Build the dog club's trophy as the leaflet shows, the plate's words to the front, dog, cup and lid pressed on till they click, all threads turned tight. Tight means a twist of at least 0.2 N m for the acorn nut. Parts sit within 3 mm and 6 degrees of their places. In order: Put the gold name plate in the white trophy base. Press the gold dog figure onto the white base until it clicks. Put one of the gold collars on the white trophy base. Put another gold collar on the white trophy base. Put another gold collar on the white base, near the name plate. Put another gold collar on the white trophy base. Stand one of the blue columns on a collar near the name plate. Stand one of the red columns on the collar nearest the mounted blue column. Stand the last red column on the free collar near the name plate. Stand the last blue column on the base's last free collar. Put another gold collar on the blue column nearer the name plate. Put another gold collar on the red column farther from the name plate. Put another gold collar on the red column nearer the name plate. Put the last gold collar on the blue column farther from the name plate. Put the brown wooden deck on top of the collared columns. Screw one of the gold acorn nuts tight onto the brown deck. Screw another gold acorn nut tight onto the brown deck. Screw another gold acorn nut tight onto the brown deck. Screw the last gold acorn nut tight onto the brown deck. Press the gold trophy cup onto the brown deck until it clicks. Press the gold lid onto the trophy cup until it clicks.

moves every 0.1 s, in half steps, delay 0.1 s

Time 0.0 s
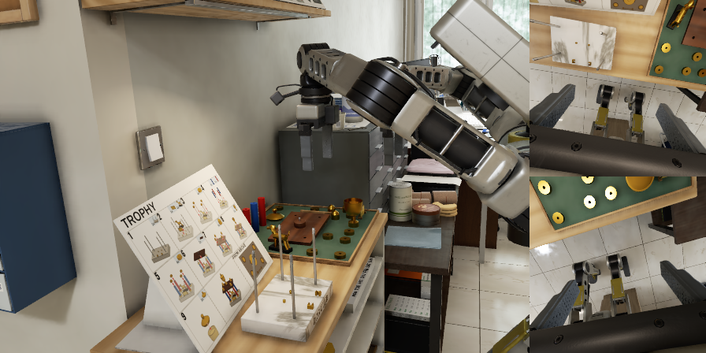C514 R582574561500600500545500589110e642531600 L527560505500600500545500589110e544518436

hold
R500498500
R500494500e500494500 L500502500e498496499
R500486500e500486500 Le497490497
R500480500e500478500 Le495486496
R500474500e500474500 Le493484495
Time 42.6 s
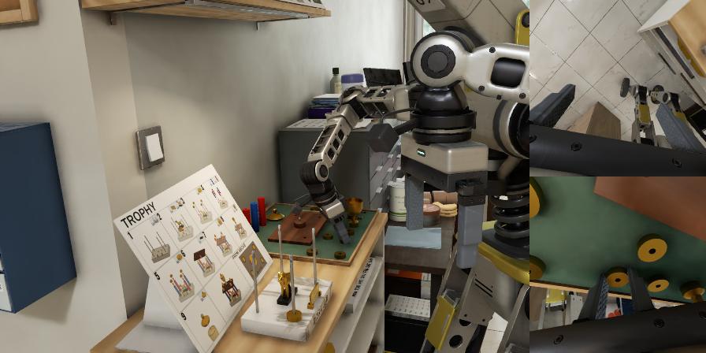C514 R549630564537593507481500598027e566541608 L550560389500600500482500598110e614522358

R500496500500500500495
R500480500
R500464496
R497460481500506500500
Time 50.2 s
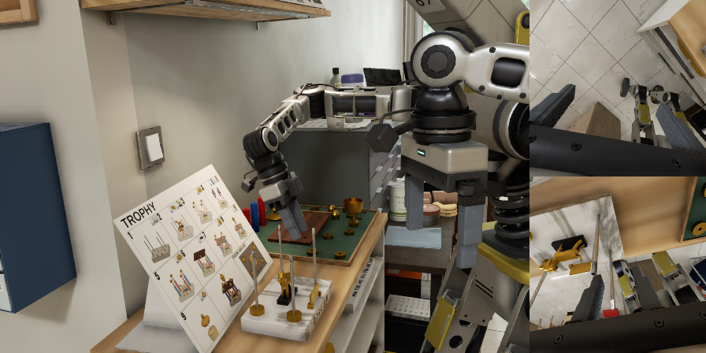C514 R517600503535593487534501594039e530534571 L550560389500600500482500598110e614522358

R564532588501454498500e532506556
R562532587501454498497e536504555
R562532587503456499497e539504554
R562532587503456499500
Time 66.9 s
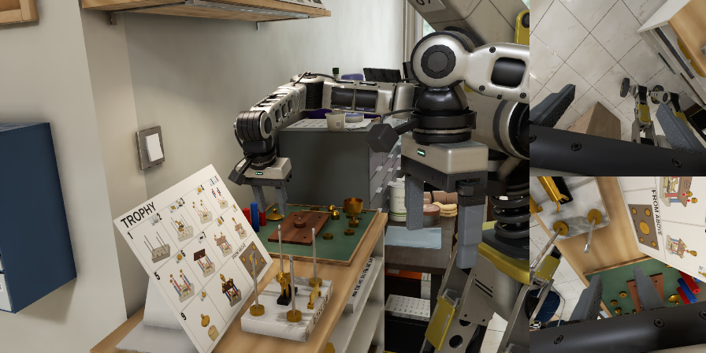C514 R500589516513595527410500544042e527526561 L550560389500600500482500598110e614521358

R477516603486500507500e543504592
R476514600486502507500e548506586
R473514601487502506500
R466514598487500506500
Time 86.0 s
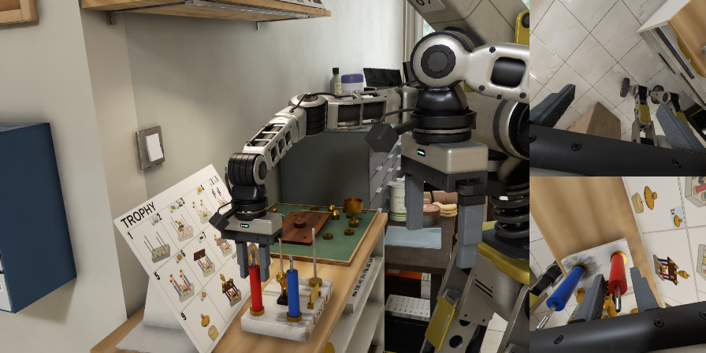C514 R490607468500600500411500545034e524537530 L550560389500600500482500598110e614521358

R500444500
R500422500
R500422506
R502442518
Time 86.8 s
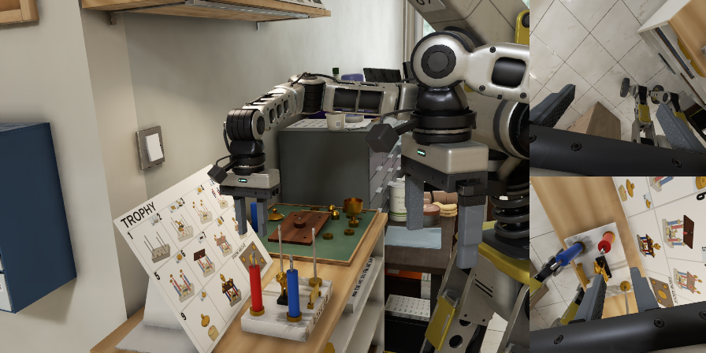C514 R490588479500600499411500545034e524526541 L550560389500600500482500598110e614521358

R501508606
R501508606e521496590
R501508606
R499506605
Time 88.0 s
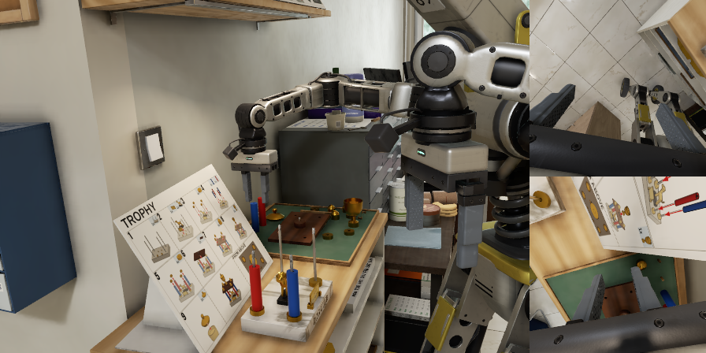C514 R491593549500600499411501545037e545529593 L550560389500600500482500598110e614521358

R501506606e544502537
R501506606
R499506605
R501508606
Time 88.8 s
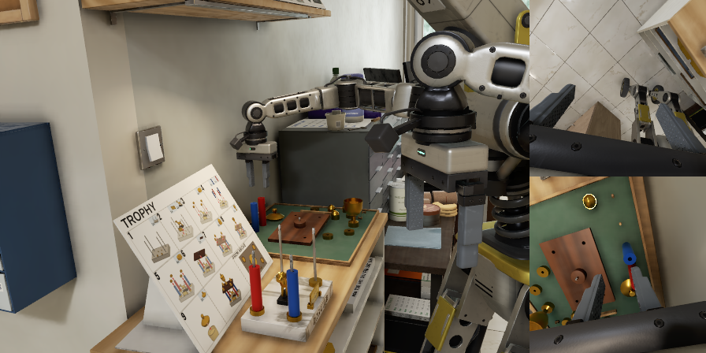C514 R491596595500600499411500545037e562533606 L550560389500600500482500598110e614521358

R500512565
R499520534
R499518513
R499510502
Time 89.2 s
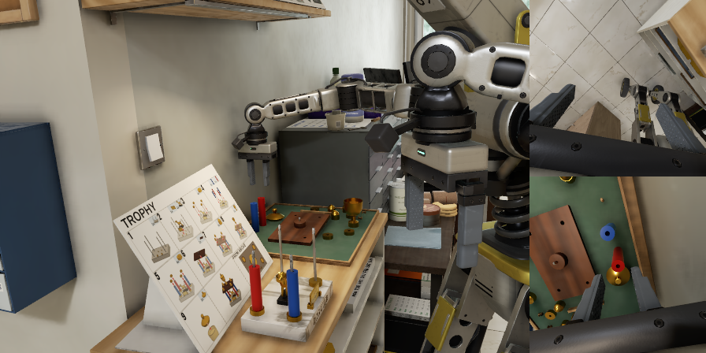C514 R491599607500600500411500545037e563535607 L550560389500600500482500598110e614521358

R500502500
hold
hold
R500516500
R502536501e495502496
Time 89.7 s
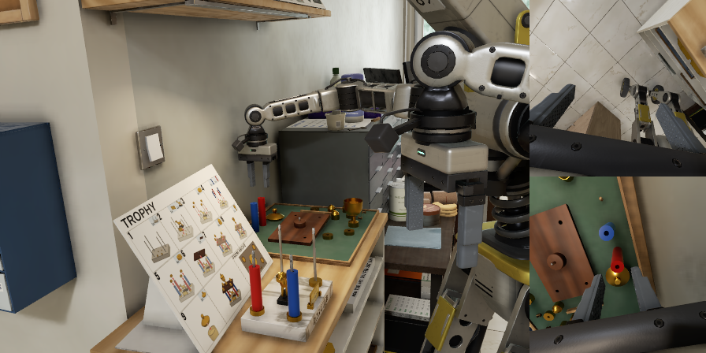C514 R491600607500600500411500545037e563535607 L550560389500600500482500598110e614521358

R502552501e495506496
R500558500e489510496
R500552500e490510494
R500536500
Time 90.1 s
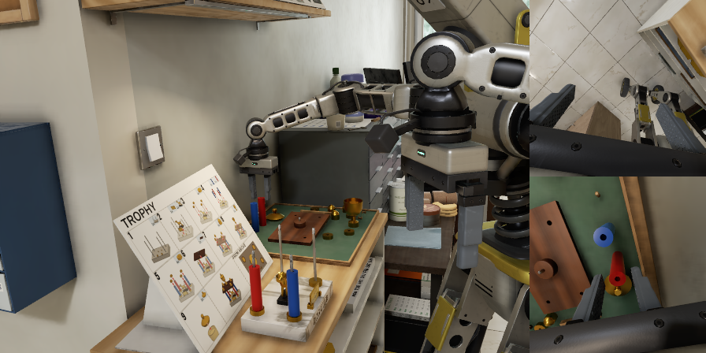C514 R492611607500600500411500545037e561536606 L550560389500600500482500598110e614521358

R502518501
hold
hold
R500500500500500500478
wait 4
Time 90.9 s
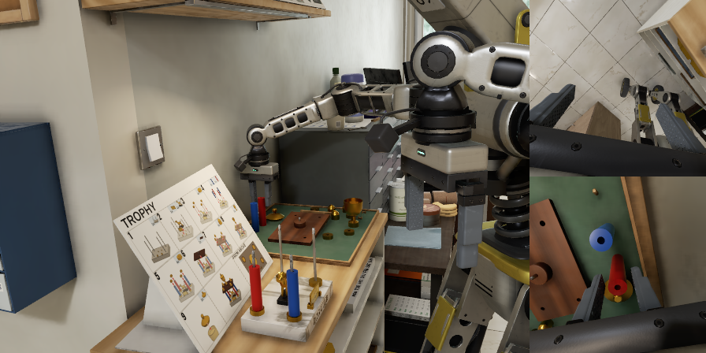C514 R492615607500600500411500545037e560537605 L550560389500600500482500598110e614521358

hold
hold
hold
R500496500
R500478500500500500492
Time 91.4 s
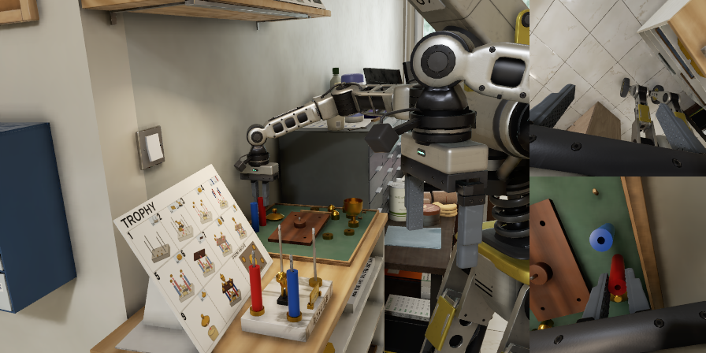C514 R492615607500600500411500545021e560537605 L550560389500600500482500598110e614521358

R501456498
R503446488
R507448472
R514458443
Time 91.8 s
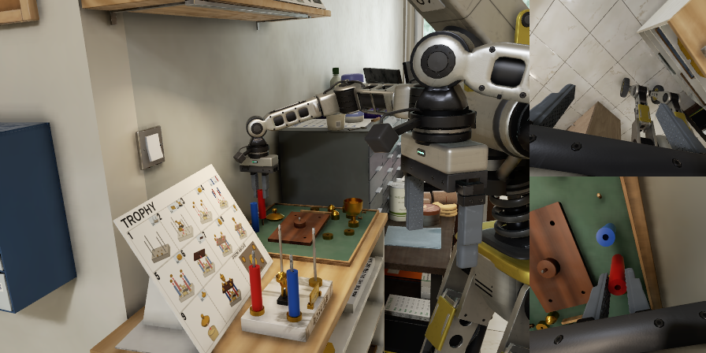C514 R492607606500600500411500545021e562536606 L550560389500600500482500598110e614521358

R521466418
R527468405
R529470400
R528470395
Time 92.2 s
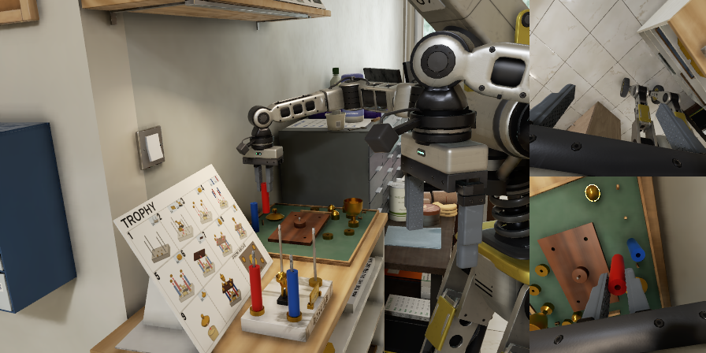C514 R496599590500600500411499545021e565534608 L550560389500600500482500598110e614521358

R527470394e483484489
R528470397
R528468397
R528470397
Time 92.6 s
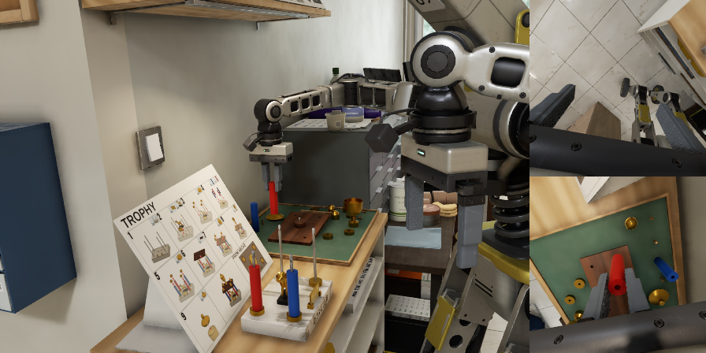C514 R502592568500600500411499545021e563532607 L550560389500600500482500598110e614521358

R528470397
R528470397
R528468397e450474459
R528470397e448468452
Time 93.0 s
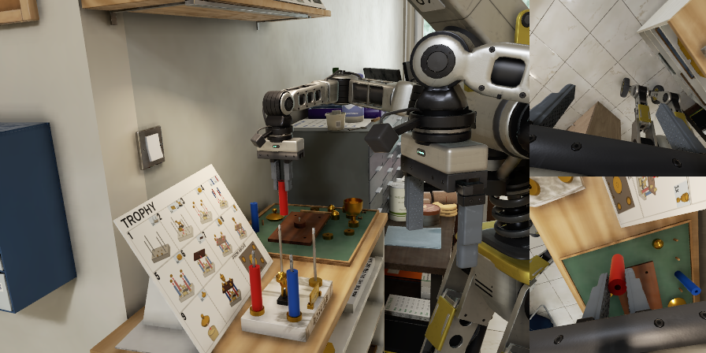C514 R508585545500600500411500545021e554529601 L550560389500600500482500598110e614521358

R528470397e448466445
R528470397
R528468397
R528468397
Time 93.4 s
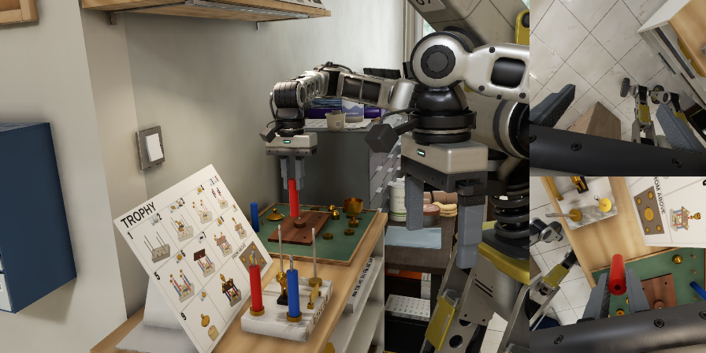C514 R514578522500600500411500545021e542522589 L550560389500600500482500598110e614521358

R525470398
R523474408
R521480424e476476435
R512496453
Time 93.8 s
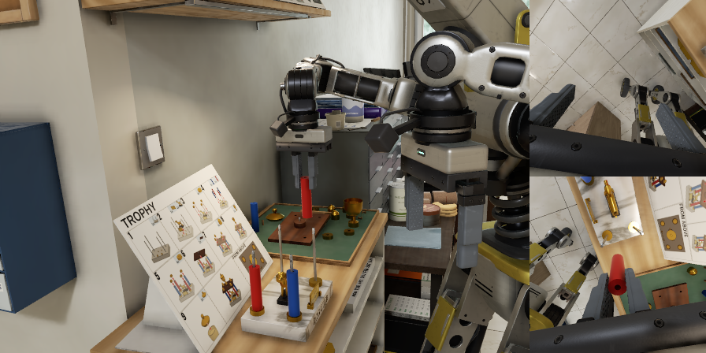C514 R520572501500600500411500545021e532516571 L550560389500600500482500598110e614521358

R506512479
R500514494
hold
R500500500
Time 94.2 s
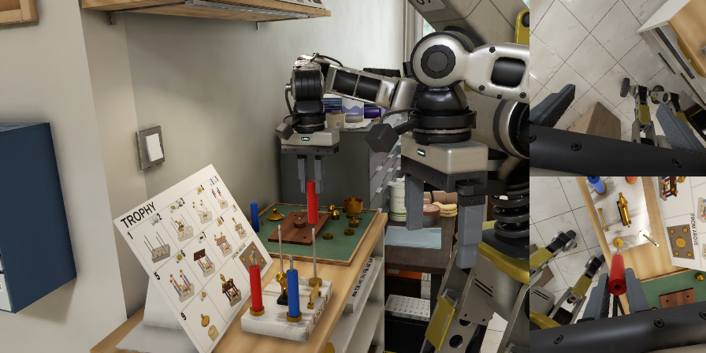C514 R521573494500600500411500545021e530515565 L550560389500600500482500598110e614521358

hold
R500502500
R500510500
R502518501
R501522503
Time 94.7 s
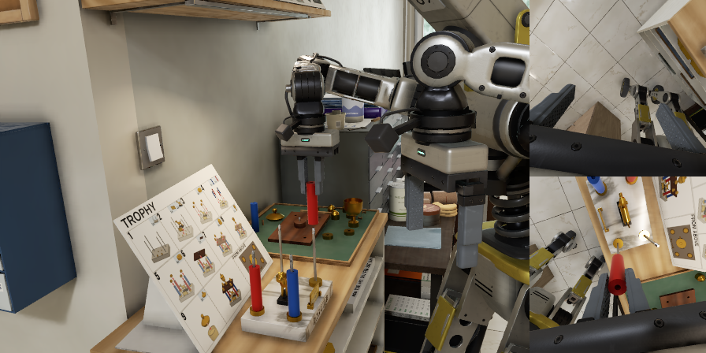C514 R522574494500600500411500545021e530516565 L550560389500600500482500598110e614521358

R499518502
R500510500
hold
hold
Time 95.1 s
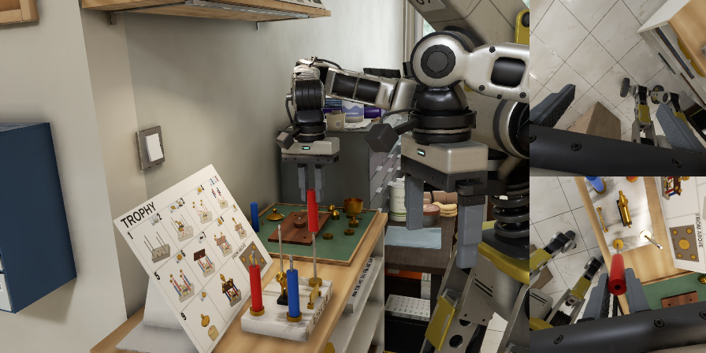C514 R522577494500600500411500545021e530517566 L550560389500600500482500598110e614521358

R500500500
R500504500
R500520500
R500542500
R500568500
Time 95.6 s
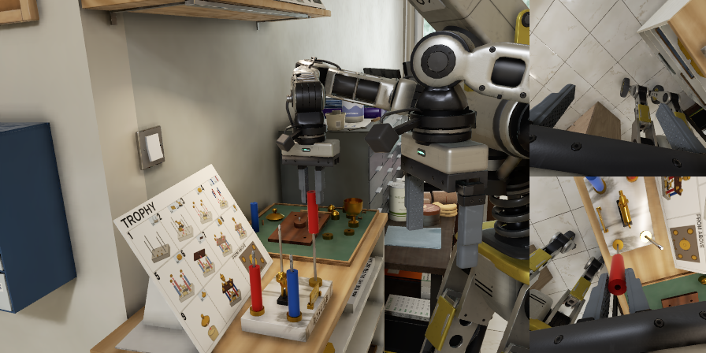C514 R522579494500600500411500545021e529518566 L550560389500600500482500598110e614521358

R500586500e490538492
R500592500e491538490
R500586500e492540493
R500566500e494532493
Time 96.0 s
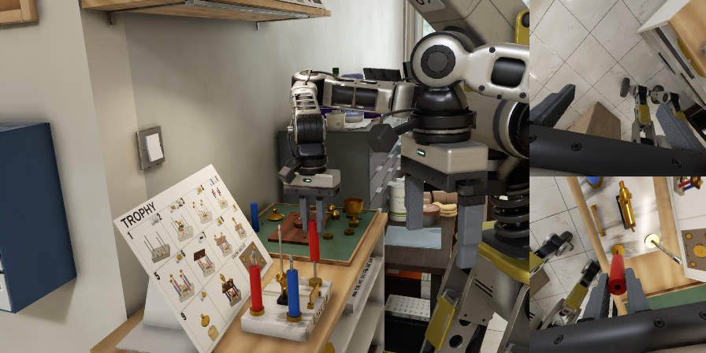C514 R522597494500600500411500545021e527526564 L550560389500600500482500598110e614521358

R500542500
R500518500
hold
hold
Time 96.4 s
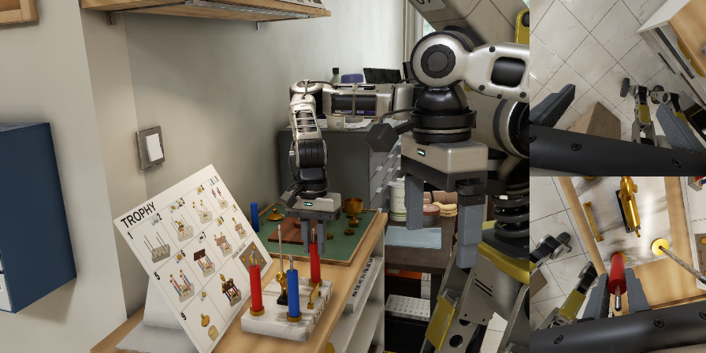C514 R522607494500600500411500545021e527531563 L550560389500600500482500598110e614521358

R500500500500500500513
hold
hold
hold
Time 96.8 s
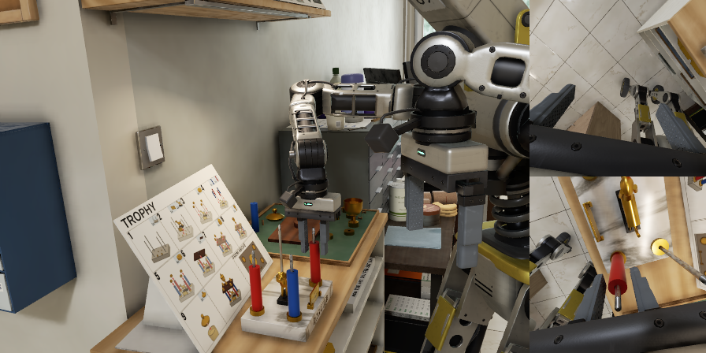C514 R522607494500600500411500545034e527531563 L550560389500600500482500598110e614521358

R500490500
R500470500
R500444500
R500420500
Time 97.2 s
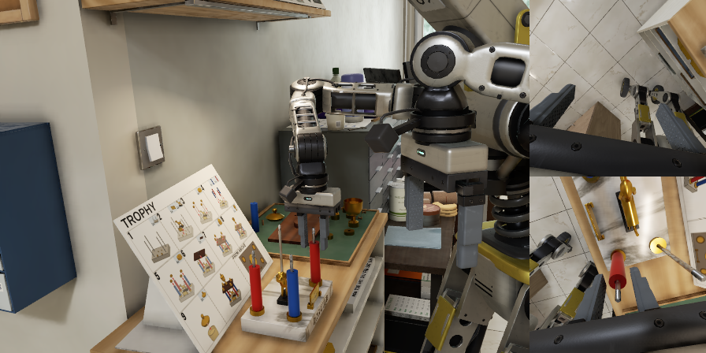C514 R522602494500600500411500545034e527530563 L550560389500600500482500598110e614521358

R497422507
R495444519
R486472542e519484540
R475494570e528496560
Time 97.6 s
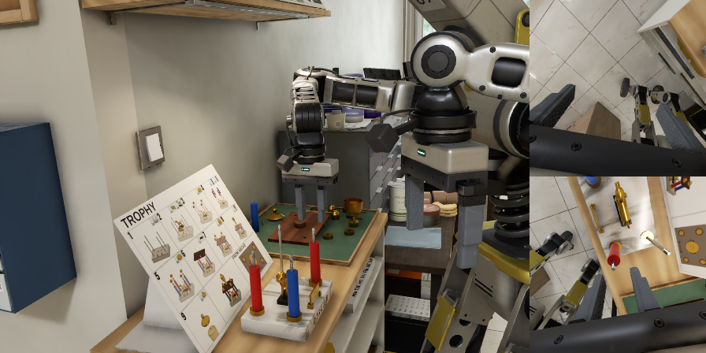C514 R521588497500600500411500545034e529523567 L550560389500600500482500598110e614521358

R467506588e536506572
R464510597
R465510600
R465512600
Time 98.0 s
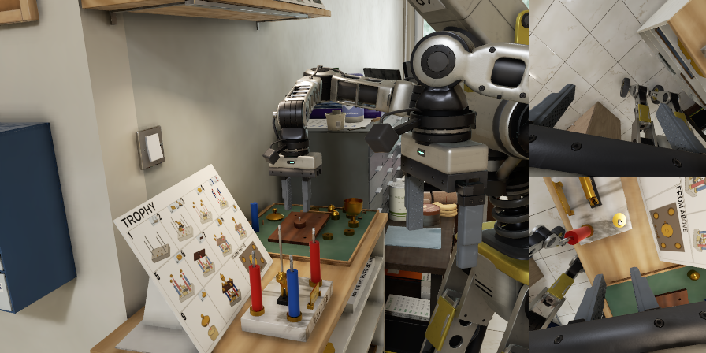C514 R514589516500600499411500545034e537524582 L550560389500600500482500598110e614521358

R462510601
R464510602
R464510602502500501503e545510544
R462510601e540508535
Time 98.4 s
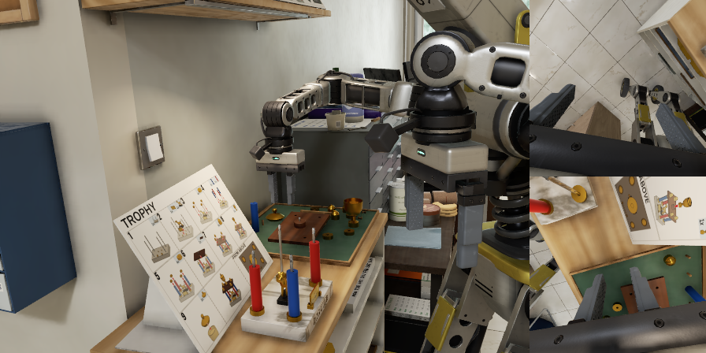C514 R506591539500600499411500545034e547528595 L550560389500600500482500598110e614521358

R463510599e536510529
R465510600e530508522
R464510602
R462510601
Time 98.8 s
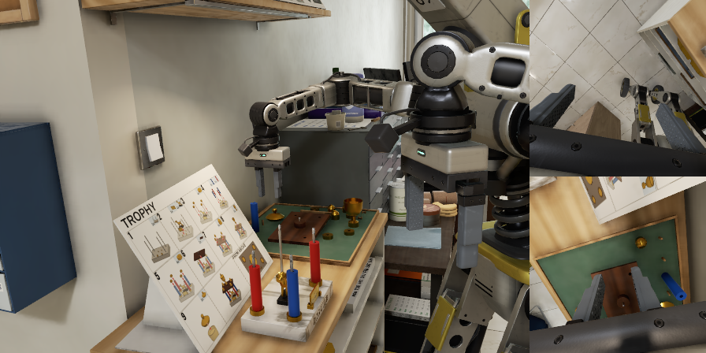C514 R498594561500600500411500545037e556530602 L550560389500600500482500598110e614521358

R463510599
R465510600
R467508595
R469508584
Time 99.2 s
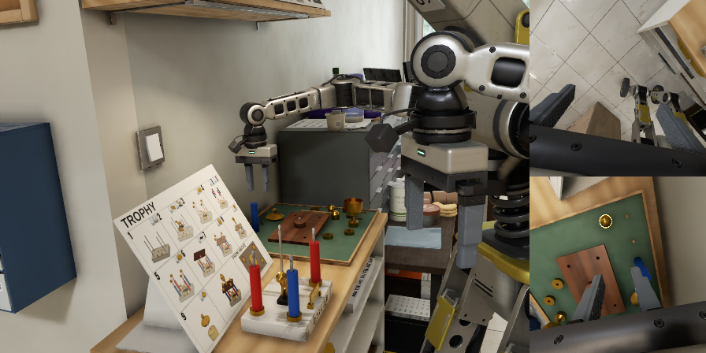C514 R490596583500600500411500545037e559532604 L550560389500600500482500598110e614521358

R476512561
R485520533
R493520512
hold
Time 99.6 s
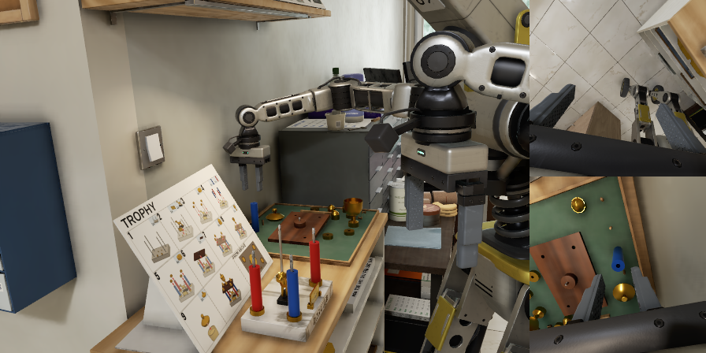C514 R486599595500600500411500545037e557533603 L550560389500600500482500598110e614521358

R500502500
hold
hold
R501516498e499496497
R503536499
